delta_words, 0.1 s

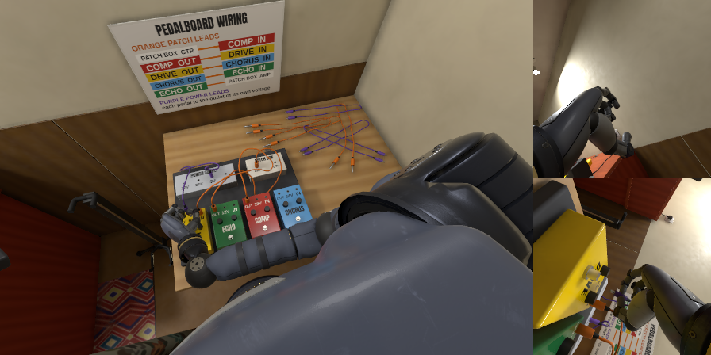R -231 634 261, 8 35 93, -100 0 8, 0, tips 19 36 106, 21 55 108, 6 45 62, -10 43 55, -23 42 50. L -505 303 155, -50 51 71, 29 86 -41, 33, tips 16 -14 110, 15 -80 110, 6 -43 74, -10 -40 66, -21 -39 60. Base. Head -35 60. Camera 740, 0 87 49, 100 0 0

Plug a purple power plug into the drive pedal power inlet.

R down 8 away 6t501508496i499491495m500500500r500500500l500500500 L right 0 close 1t500500500i500500500m500500500r500500499l500500500 B500500500
